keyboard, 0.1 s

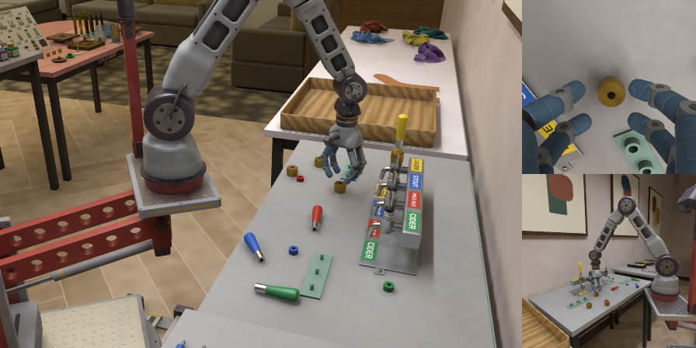R 240 643 1299, 1 100 0, -74 1 68, 40, tips 18 -29 147, 18 27 147, -18 27 147, -18 -26 146. Base. Camera 700, 1 45 89, 100 -2 0

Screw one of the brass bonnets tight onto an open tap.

> x2 thumb 0 0 1 index 0 5 1 middle 0 5 1 ring 0 -4 1
